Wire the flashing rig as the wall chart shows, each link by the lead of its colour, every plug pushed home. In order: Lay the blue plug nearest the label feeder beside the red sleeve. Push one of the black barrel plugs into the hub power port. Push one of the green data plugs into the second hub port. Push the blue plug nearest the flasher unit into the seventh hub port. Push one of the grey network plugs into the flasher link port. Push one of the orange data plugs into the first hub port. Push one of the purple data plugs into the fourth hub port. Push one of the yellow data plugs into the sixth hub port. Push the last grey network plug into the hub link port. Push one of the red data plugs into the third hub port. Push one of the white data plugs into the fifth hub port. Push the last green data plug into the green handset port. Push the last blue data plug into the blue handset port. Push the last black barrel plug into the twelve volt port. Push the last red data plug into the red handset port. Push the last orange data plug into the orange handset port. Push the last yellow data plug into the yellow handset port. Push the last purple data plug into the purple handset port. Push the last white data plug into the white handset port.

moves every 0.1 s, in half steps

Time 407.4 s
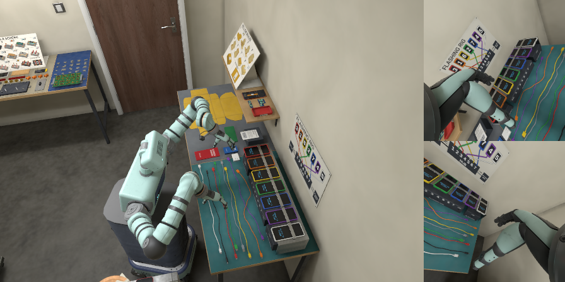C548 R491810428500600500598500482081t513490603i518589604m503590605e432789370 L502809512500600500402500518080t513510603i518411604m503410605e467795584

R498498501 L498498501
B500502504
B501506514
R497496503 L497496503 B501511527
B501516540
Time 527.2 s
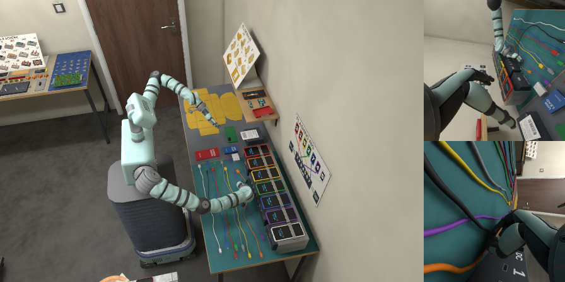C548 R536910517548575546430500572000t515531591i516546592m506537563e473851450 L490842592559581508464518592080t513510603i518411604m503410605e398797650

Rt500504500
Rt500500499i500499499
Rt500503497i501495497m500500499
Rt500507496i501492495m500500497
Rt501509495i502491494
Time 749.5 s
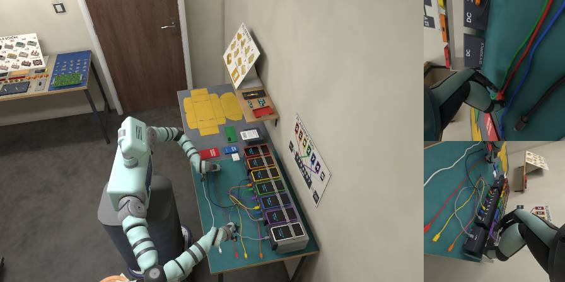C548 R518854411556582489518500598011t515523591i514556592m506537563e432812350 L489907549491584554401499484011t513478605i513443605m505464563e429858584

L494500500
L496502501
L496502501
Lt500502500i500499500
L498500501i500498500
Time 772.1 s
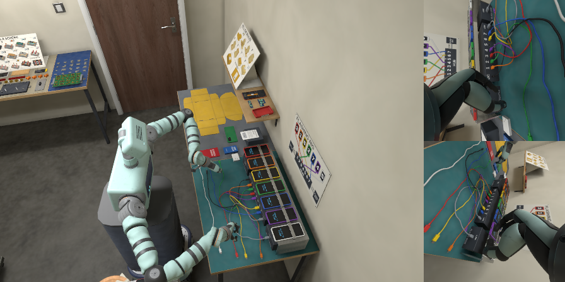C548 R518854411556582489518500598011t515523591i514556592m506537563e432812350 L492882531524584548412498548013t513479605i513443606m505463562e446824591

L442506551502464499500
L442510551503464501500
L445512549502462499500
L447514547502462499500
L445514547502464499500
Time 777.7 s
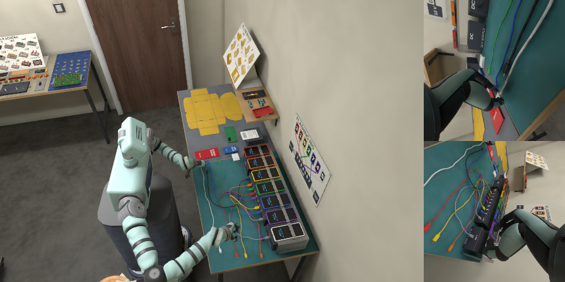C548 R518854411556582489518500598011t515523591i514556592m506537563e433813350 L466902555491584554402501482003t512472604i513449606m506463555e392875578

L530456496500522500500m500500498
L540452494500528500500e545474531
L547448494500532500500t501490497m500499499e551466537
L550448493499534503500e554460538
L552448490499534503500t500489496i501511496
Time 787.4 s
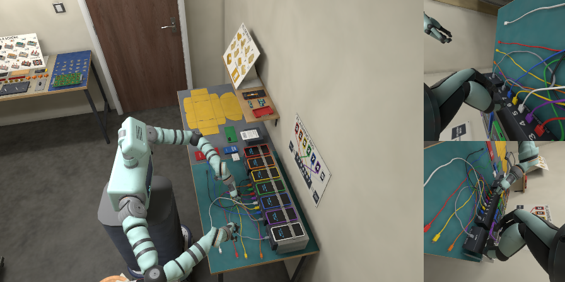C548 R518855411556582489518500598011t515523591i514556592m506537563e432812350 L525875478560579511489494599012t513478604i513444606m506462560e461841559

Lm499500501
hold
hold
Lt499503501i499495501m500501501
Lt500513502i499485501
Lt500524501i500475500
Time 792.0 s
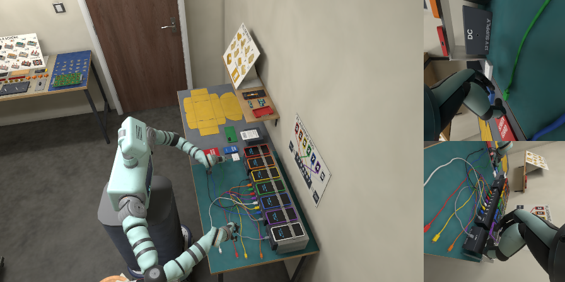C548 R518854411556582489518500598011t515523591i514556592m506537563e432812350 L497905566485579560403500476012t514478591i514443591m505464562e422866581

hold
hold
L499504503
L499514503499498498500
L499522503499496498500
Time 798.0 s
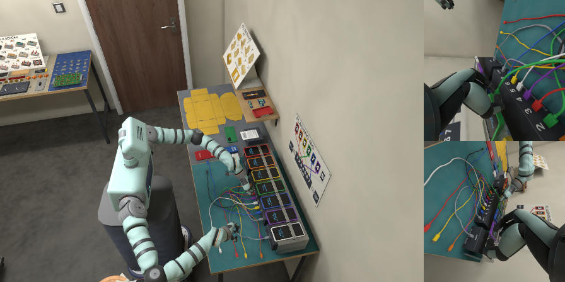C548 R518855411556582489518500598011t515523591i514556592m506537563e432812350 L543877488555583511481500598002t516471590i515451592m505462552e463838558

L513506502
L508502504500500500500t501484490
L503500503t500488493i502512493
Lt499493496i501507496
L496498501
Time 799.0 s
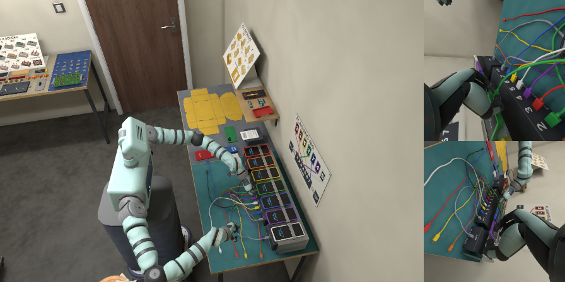C548 R518855411556582489518500598011t515523591i514556592m506537563e432812350 L545879489554583510481500598002t515471590i515451592m505462552e464838556

L502494506495508515500
L504494505497506510500
L503496503
L503496503
L503496503503500501500
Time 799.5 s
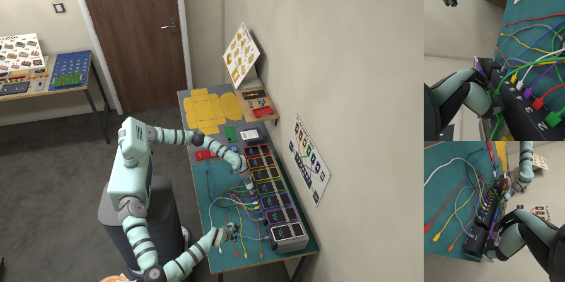C548 R517854411556582489518500598011t515523591i514556592m506537563e432812350 L546878489550587507485501599002t516471590i515451592m505462552e465836554

L503498503t500491496i502509495
L504500505504500501500t500489495i502511494
L503498503t500487494i502512493
Lt501486493i503514492
Lt501484491i502515490
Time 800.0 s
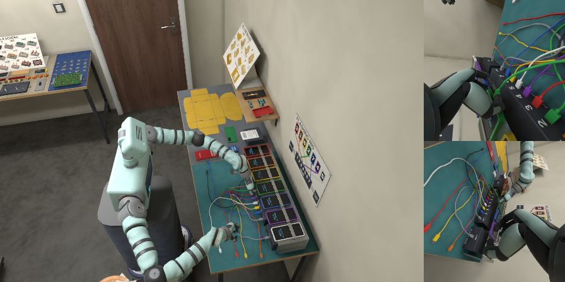C548 R517854411556582489518500598011t515523591i514556592m506537563e432812350 L546878489549587509485498599002t516471590i518451592m505462552e466835553

L501498502t501483490i499515489
hold
hold
L504498505500500500500
hold
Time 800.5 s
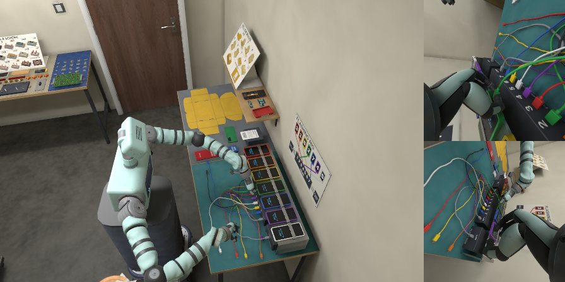C548 R517854411556582489518500598011t515523591i514556592m506537563e432812350 L546879489549587509485498599002t516471590i516451592m505462552e466835552

L506498504502500499500
L508498504
L508498506
hold
L508500506
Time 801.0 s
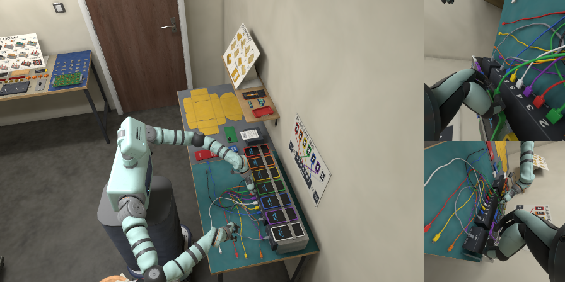C548 R517854411556582489518500598011t515523591i514556592m506537563e433812350 L547878489549587509486498599002t517471590i516451592m505462552e466835551

L508500506
L510500505
L511500507
R501498502 L511500507
hold
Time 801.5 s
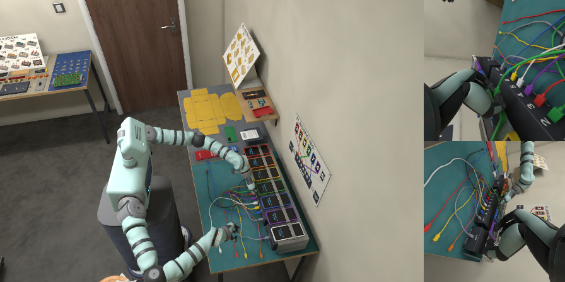C548 R517854411556582489518500598011t515523591i514556592m506537563e433813350 L548878489549587509486498599002t518472590i516451591m505462552e466835550

L508500506
L508500506
hold
hold
hold
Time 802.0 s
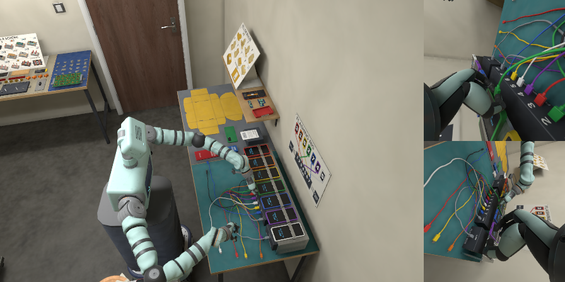C548 R517854411556582489518500598011t515523591i514556592m506537563e432812350 L549878489549587509485498599002t518472590i516451591m505462552e467835550

hold
hold
L506500506
L508500506t498483490i503515491
L509500507
L511502507
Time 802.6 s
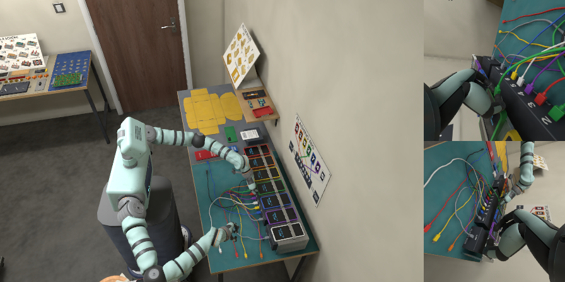C548 R517854411556582489518500598011t515523591i514556592m506537563e433812350 L549878489549587509486498599002t518472590i515451591m505462552e467834549

hold
hold
hold
L499500504
L495500504t498487493i502512494
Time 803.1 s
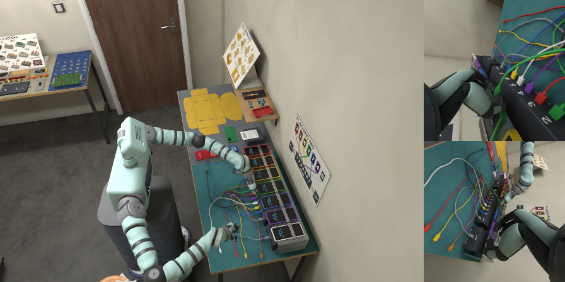C548 R517854411556582489518500598011t515523591i514556592m506537563e433812350 L549879490549587509486498599002t517472590i515451592m505462552e467835549

Lt500495498i501504498
Lt501501500i499500500
L496498501t501502500i498499499
Lt501503500i499498499
Lt500503500i499498500
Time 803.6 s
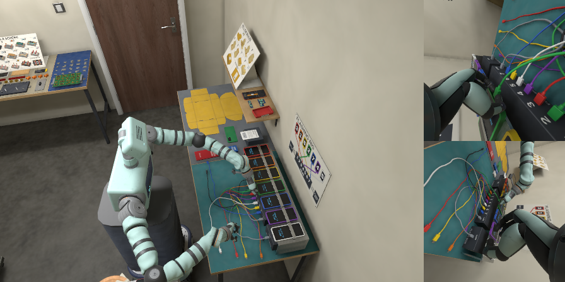C548 R518854411556582489518500598011t515523591i514556592m506537563e432812350 L549879490549587509485498599005t517473590i516449591m505462552e466835550

Lt500504500i499497500
Lt500502500i499497500
Lt499501500m500501504
Lt498500500m500502506
Li500499500m500501506
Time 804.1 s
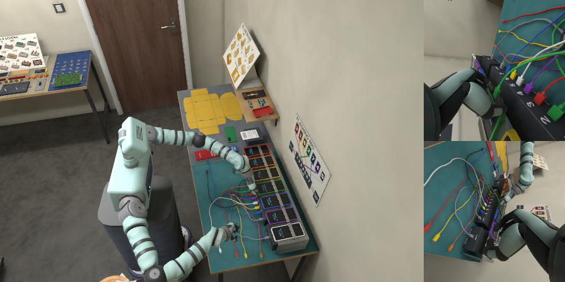C548 R517854411556582489518500598011t515523591i514556592m506537563e432812350 L549879490549587509485498599009t517476590i515446591m505464556e466835550

Lt498500500m500500505
Lm500499504
hold
L494492502m500500502
L492486501
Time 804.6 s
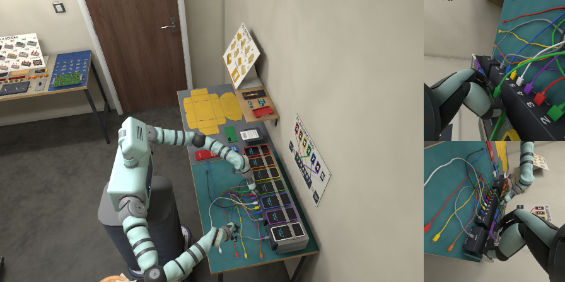C548 R518855411556582489518500598011t515523591i514556592m506537563e432812350 L549879490549587509485498599009t515476590i515445591m505463562e466835551

L487474498500498500500
L478462499500496500500e503480520
L468448499500490500500
L457440498500486500500
L447444506502480499500
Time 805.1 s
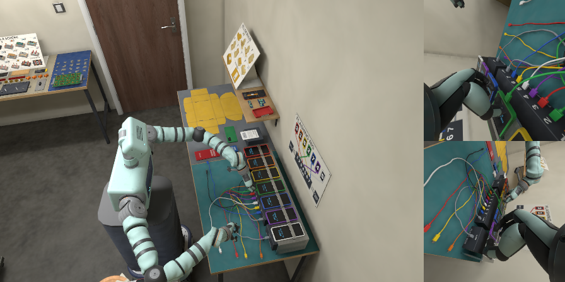C548 R518855411556582489518500598011t515523591i514556592m506537563e432812350 L542868489549586513478497598009t515476590i515445591m505464562e466829558

L445454518502474499500
L446472534502470499500
L447490549502466499500i500499500
L448500557502464499500
L449506561502464499500t500501500
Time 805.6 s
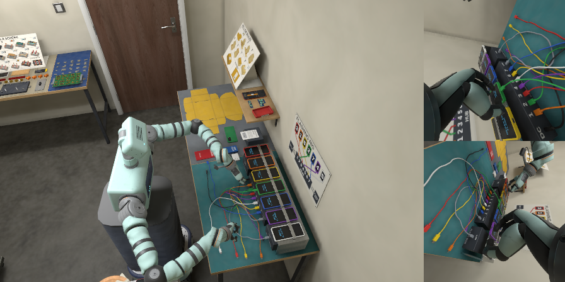C548 R518855411556582489518500598011t515523591i514556592m506537563e432812350 L527862499544585528451496587009t515476590i515444591m505464562e461827571

L450508562504464499500
L451510564504464499500
L451510564504464499500
L451508564504464499500
L453508564504464499500
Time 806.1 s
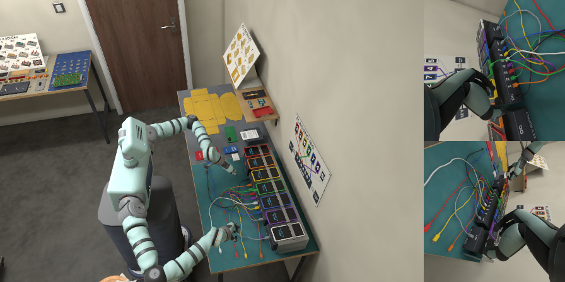C548 R518854411556582489518500598011t515523591i514556592m506537563e432812350 L514865517534584543425496566010t515477590i515444591m505464562e454828582

L453510564504464499500t500501500i500499500
L450510562504462499500
L450510562504462501500
L453516564504464501500
L454522561504464499500
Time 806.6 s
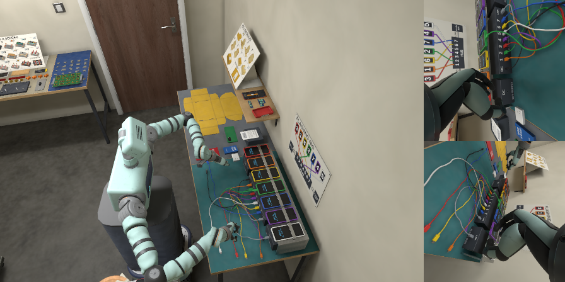C548 R518854411556582489518500598011t515523591i514556592m506537563e432812350 L500869534518582554407496536011t515478590i515443591m505464562e446829590

L454532561504462499500
L456538560504462499500
L457544558504464499500
L456546556504464499500
L457546558504464499500
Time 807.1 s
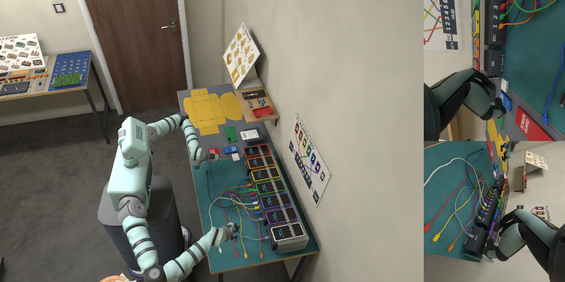C548 R518854411556582489518500598011t515523591i514556592m506537563e432812350 L488880551500581559400498502011t515478590i515443591m505464562e437834594

L458546555504464499500
L461548550504466499500
L467550544502470499500
L475552532502474499500e487520498
L482552521502478499500
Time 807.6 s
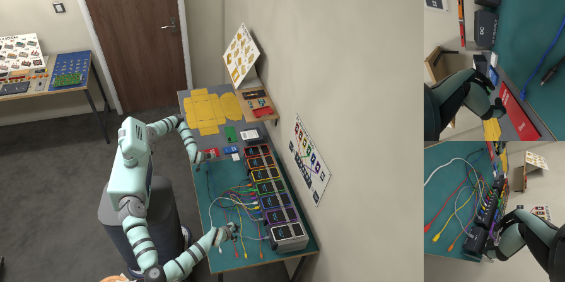C548 R517854411556582489518500598011t515523591i514556592m506537563e432812350 L478894563483580558404499472011t515478590i515443591m505464562e430841596

L491546512502484499500
L497538503502490499500
L498528501
L497518499500498500500
L498506501500498500500
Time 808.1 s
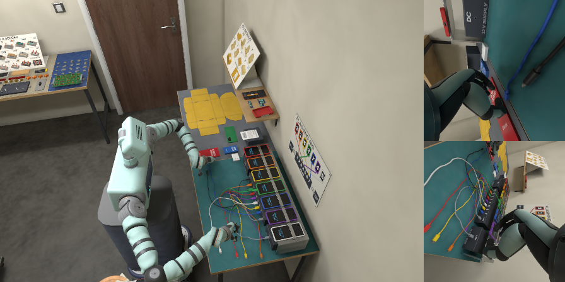C548 R518854411556582489518500598011t515523591i514556592m506537563e432812350 L477904565477579557407500463011t515478590i515443591m505464562e430846593

hold
hold
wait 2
Le511490500
Le523474500
Le530466500
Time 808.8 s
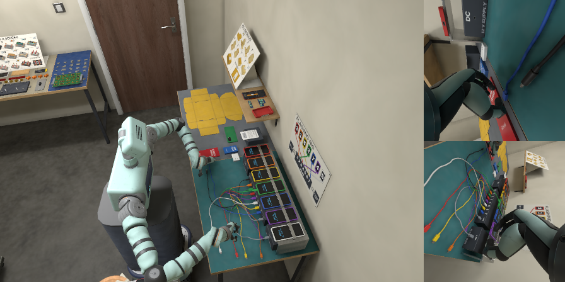C548 R517854411556582489518500598011t515523591i514556592m506537563e432812350 L477905565477579557407500463011t515478590i515443591m505464562e432844593

Le527468499
hold
hold
L498498501
L497506503
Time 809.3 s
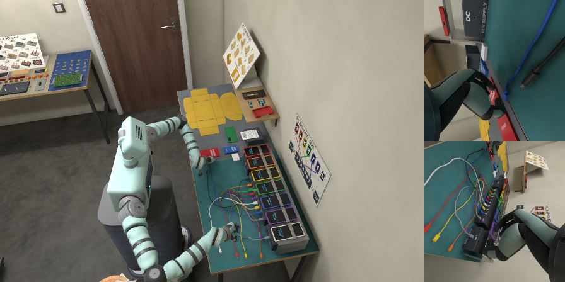C548 R518854411556582489518500598011t515523591i514556592m506537563e432812350 L477905565477579557407500463011t515478590i515443591m505464562e435840593

L497514503500502500500
L498520505500504500500
L498524507500504500500
L497518503
L498510501499502498500t500498500i500503500
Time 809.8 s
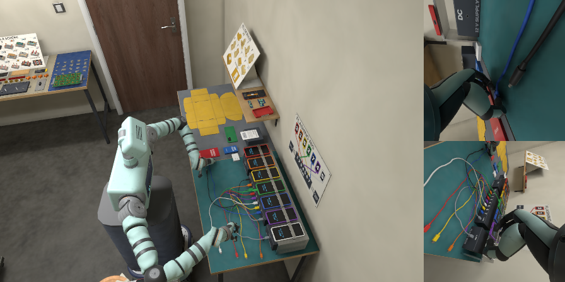C548 R518854411556582489518500598011t515523591i514556592m506537563e432812350 L477910566478579558406500465011t515478590i515443591m505464562e435842593

L497504499501502496500t500496500i500505500
L497504499502500493500t500496501
L498502501i501505500
L496502501t501497501i501506500
hold
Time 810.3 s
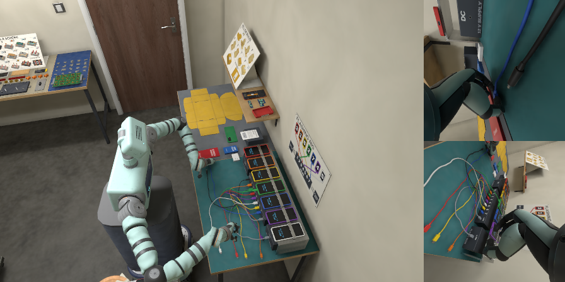C548 R518855411556582489518500598011t515523591i514556592m506537563e432812350 L477910566482579559406504466007t514475590i514445592m505464562e434842593

Lt501503500i501506499
L496502501i501506499
Li501506499
hold
Li501506499
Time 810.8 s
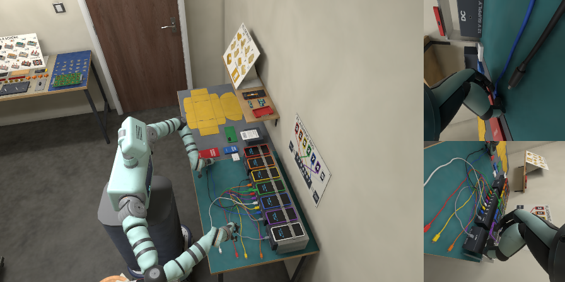C548 R518855411556582489518500598011t515523591i514556592m506537563e432812350 L478910566482579559406504466008t514477590i515449592m505464562e434842593

hold
Li501506500
L494500500i501505500
Li501505500
Li501506499
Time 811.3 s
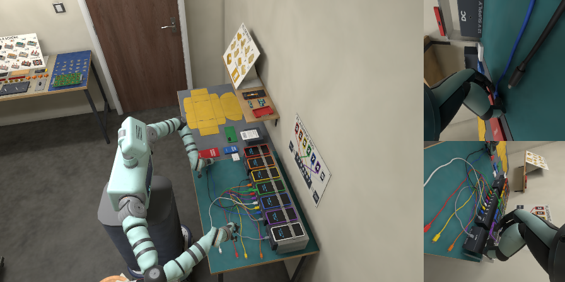C548 R518855411556582489518500598011t515523591i514556592m506537563e432812350 L477910566482579559406504466006t514477590i516452592m505464562e434842593

Lt500494498i501506496m500500499
Lt501487495i502512492m500500498
Lt502482491i504516488m500500497
L497498499t502484492i503516489m500500497
L497494499t502483492m500500497
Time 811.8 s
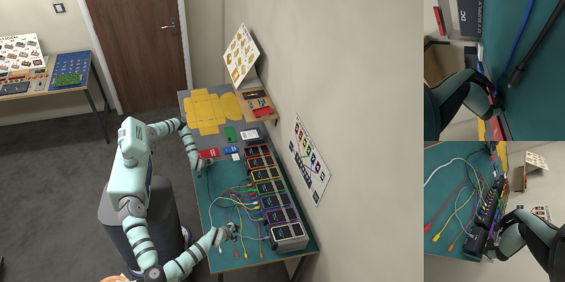C548 R517854411556582489518500598011t515523591i514556592m506537563e432812350 L477910566482579559406504466003t515474590i516454592m505464559e434842593

L498486501i504517488m500500497
L500478500500504500500t501487493i503515490e506484504
L502470495500510500500t501492496i502511494m500500497
L508460493500514500500t500493496i502509494
L513454489501520502500m500500498
